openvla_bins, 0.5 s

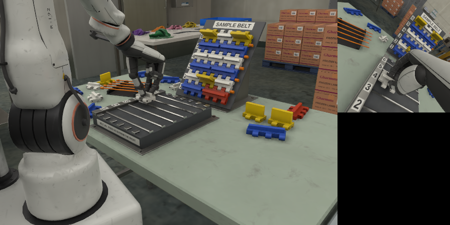R -81 -79 1024, 6 92 40, 72 -32 62, 6, tips 21 52 176, 34 80 177, 9 80 177, -14 60 79, -31 59 72. Base. Camera 402, -3 -93 -37

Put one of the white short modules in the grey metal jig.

128 137 131 128 130 128 0 128 128 128 128 128 128 128 128 128 128 128 128 128 128 128 128 128 128
